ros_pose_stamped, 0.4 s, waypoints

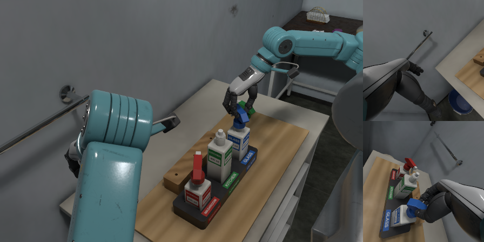R 493 -172 220, 0 0 -100, 54 84 0, 16, tips 16 30 124, 23 60 126, 5 62 125. L 476 317 358, 0 0 -100, -100 0 0, 96, tips 15 12 123, 21 -106 124, 4 -106 125. Base. Camera 136 484 764, 53 -58 -62, -76 -65 -4
right_pose: {position: {x: 0.4932, y: -0.1721, z: 0.2195}, orientation: {x: -0.280, y: -0.960, z: 0.000, w: 0.002}}
right_gripper: {position: 0.0159}
right_thumb: {thumb_x: 0.0156, thumb_y: 0.0303, thumb_z: 0.1239}
right_index: {index_x: 0.0231, index_y: 0.0602, index_z: 0.1259}
right_middle: {middle_x: 0.0048, middle_y: 0.0622, middle_z: 0.1255}
left_pose: {position: {x: 0.4762, y: 0.3173, z: 0.3582}, orientation: {x: 0.707, y: -0.707, z: 0.001, w: 0.000}}
left_gripper: {position: 0.0960}
left_thumb: {thumb_x: 0.0152, thumb_y: 0.0120, thumb_z: 0.1231}
left_index: {index_x: 0.0212, index_y: -0.1057, index_z: 0.1242}
left_middle: {middle_x: 0.0041, middle_y: -0.1062, middle_z: 0.1253}
base: {forward: 0.0000, left: 0.0000, turn_left: 0.000}

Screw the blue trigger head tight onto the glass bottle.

right_pose: {position: {x: 0.4928, y: -0.1744, z: 0.2195}, orientation: {x: -0.433, y: -0.901, z: -0.001, w: 0.002}}
right_gripper: {position: 0.0014}
right_thumb: {thumb_x: 0.0191, thumb_y: 0.0606, thumb_z: 0.1114}
right_index: {index_x: 0.0193, index_y: 0.0382, index_z: 0.1156}
right_middle: {middle_x: 0.0049, middle_y: 0.0497, middle_z: 0.1205}
left_pose: {position: {x: 0.4762, y: 0.3173, z: 0.3579}, orientation: {x: 0.707, y: -0.707, z: 0.000, w: 0.000}}
base: {forward: -0.0004, left: -0.0001, turn_left: 0.000}
